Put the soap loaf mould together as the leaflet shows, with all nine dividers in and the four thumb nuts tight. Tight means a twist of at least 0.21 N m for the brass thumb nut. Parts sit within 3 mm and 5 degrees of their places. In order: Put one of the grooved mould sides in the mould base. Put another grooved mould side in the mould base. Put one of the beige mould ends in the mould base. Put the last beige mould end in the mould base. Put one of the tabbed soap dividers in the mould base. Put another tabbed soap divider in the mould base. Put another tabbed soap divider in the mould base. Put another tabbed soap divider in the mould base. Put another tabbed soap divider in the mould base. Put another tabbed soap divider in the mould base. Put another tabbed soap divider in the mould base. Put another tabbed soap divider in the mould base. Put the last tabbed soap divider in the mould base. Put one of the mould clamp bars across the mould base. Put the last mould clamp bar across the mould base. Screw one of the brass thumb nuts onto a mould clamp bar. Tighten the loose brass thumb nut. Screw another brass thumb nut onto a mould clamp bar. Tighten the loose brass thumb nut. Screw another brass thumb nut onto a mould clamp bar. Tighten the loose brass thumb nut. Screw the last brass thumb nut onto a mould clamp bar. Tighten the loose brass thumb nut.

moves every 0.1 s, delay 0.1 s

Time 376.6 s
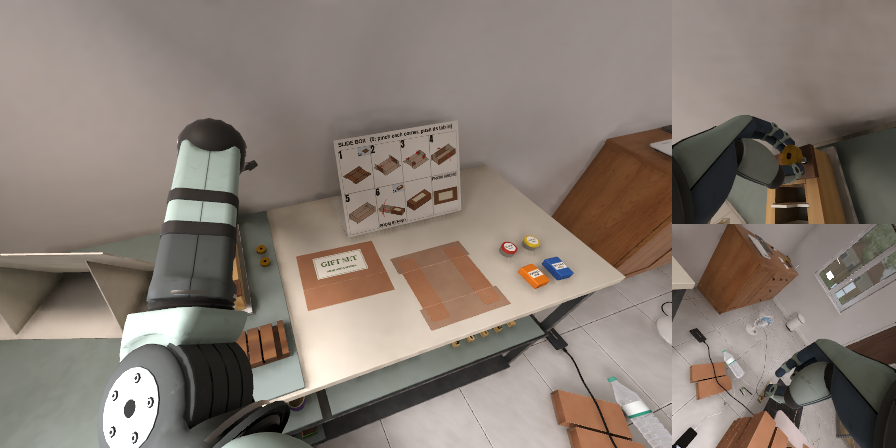C545 R684616276511599503593489536006t513526605i513552606m505537562r492534555e602544226 L416638414500600501575500434022t512479604i520444605m505443605r491464546e456553338 E542545

hold
hold
hold
L500499499
L500500499500499501500
L499501498
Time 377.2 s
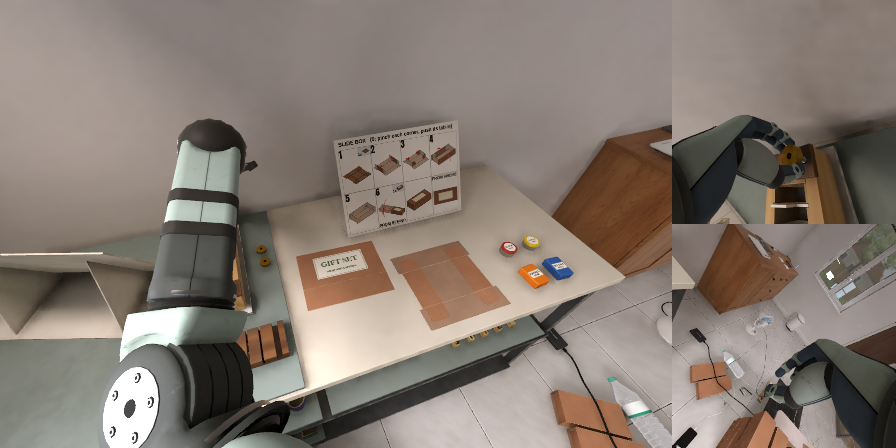C545 R684616276510599503593489536006t513526605i513552606m505537562r492534555e602544226 L415638414500600501575501434022t513479604i520444605m505443605r491464546e456554338 E542545

L500502498
L500502498
L500502499
L500502499
L500503498
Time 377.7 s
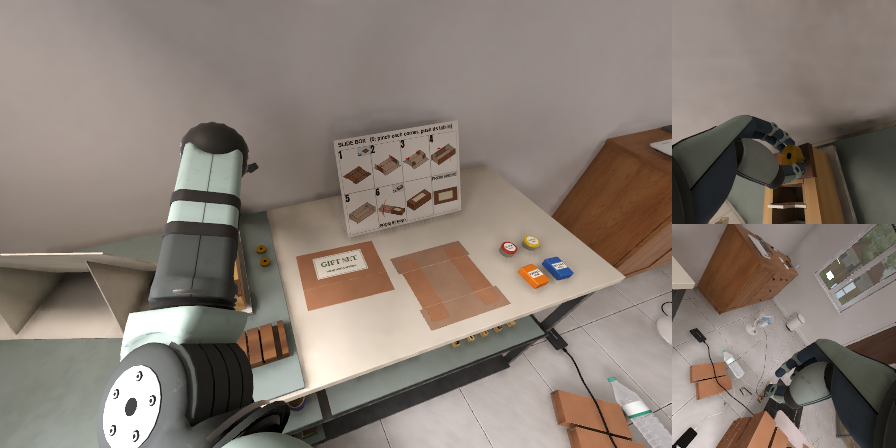C545 R684616276510599503593489536006t513526605i513552606m505537562r492534555e602544226 L415640414500600501576501434022t513479604i520444605m505443605r491464546e456555338 E542545

L500504498
L500504498
L500502498
L500501498
hold
